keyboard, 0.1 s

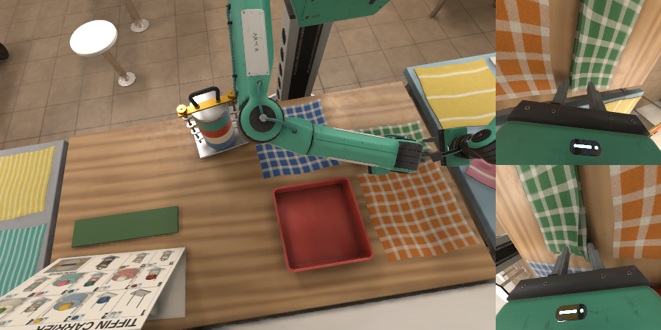R 346 732 308, -3 91 42, 9 42 -90, 36. L 565 732 329, -4 91 41, -11 -41 90, 36. Base. Camera 763, -6 93 36, 100 6 0

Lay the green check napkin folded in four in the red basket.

R> d1 r3 s4 L> r3 s4
